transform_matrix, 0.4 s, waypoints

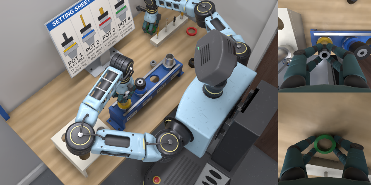R 598 -395 15, 0 0 -100, 19 -98 0, 44, tips 18 -30 131, 19 31 131, -19 31 131, -19 -30 131. L 365 106 186, 0 0 -100, -9 -100 0, 7, tips 19 11 130, 19 -12 130, -19 -12 130, -19 11 130. Base. Camera -91 585 1301, 32 -41 -86, -78 -62 0
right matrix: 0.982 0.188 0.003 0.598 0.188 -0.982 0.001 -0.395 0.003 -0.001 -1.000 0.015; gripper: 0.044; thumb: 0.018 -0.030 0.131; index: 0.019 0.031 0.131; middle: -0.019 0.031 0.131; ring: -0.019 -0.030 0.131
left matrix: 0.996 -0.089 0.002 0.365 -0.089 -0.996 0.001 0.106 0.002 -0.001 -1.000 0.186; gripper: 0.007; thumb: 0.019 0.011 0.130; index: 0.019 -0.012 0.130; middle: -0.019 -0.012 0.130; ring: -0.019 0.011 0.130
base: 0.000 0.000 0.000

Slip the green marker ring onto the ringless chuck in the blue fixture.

right matrix: 0.985 0.175 0.001 0.597 0.175 -0.985 0.001 -0.395 0.002 -0.001 -1.000 0.041; gripper: 0.025; thumb: 0.018 -0.018 0.128; index: 0.019 0.013 0.127; middle: -0.019 0.013 0.127; ring: -0.019 -0.012 0.127
left matrix: 0.996 -0.089 0.002 0.366 -0.089 -0.996 0.001 0.106 0.002 -0.001 -1.000 0.186; gripper: 0.000; thumb: 0.019 0.009 0.129; index: 0.019 -0.008 0.128; middle: -0.019 -0.008 0.129; ring: -0.019 0.007 0.128
